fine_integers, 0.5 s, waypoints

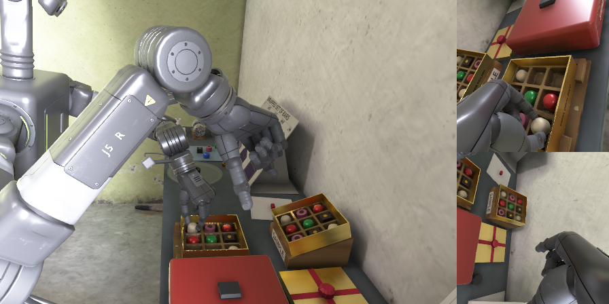R 499 -422 327, 44 -29 -85, 56 83 0, 72, tips 15 -12 123, 16 105 124, 6 44 75, -10 40 66, -21 39 60. L 436 -86 47, -3 3 -100, -70 71 4, 10, tips 15 -30 124, 15 -64 125, 7 -45 64, -10 -42 57, -22 -41 52. Base. Camera 362 -855 542, 18 92 -35, 98 -16 8
49924,-42207,32729,7599,24922,-2102,7196,1510,-1227,12300,1561,10547,12382,588,4391,7475,-1000,3987,6626,-2104,3927,6009,43648,-8649,4713,11899,-28934,-619,976,1532,-2962,12402,1548,-6394,12532,668,-4482,6406,-998,-4225,5718,-2158,-4127,5213,0,0,0

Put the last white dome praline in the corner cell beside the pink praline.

49920,-42177,32744,7595,24922,-2107,7190,1492,-1200,12307,1576,10563,12423,581,4319,7503,-1005,3993,6608,-2160,3942,6065,43599,-8473,4541,11903,-28935,-616,1028,1529,-2855,12403,1539,-6507,12533,663,-4431,6469,-1044,-4170,5766,-2102,-4075,5238,0,-7,0
